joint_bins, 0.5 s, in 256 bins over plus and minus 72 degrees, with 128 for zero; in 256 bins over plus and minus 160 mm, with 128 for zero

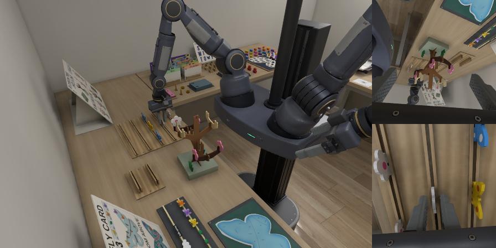R joints 14 38 -21 116 -14 18 79, 355 -368 37, 0 0 -100, 100 -10 0, 19. L joints -8 -6 -52 112 18 80 -125, 282 327 314, 18 -66 -73, 97 26 0, 110. Torso joints 579. Base. Camera 816 547 731, -45 -68 -58, -82 57 -4

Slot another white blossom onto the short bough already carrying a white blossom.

128 128 128 128 128 128 128 0 128 128 128 128 128 128 128 255 128 128 128 128
